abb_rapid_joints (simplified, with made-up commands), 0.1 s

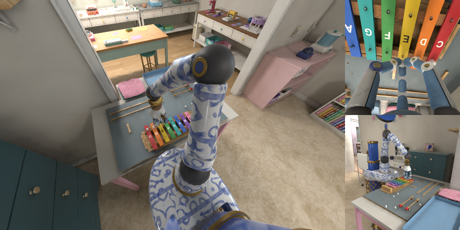R joints 43 23 50 127 -27 41 -44, 414 4 91, 0 0 -100, 35 94 0, 8, tips 0 -11 146, 10 6 146, -12 6 146. Torso joints 464. Base. Camera 6 117 720, 53 -27 -80, -46 -89 0
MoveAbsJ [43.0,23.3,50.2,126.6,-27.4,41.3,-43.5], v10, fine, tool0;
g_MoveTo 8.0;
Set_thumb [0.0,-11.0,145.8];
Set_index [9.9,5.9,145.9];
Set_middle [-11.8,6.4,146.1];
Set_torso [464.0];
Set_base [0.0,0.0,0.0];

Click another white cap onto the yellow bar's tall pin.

MoveAbsJ [43.0,23.4,50.2,126.5,-27.3,41.4,-43.6], v10, fine, tool0;
g_MoveTo 0.0;
Set_thumb [0.0,2.6,138.5];
Set_index [-7.9,-3.5,134.9];
Set_middle [6.6,-3.8,134.7];
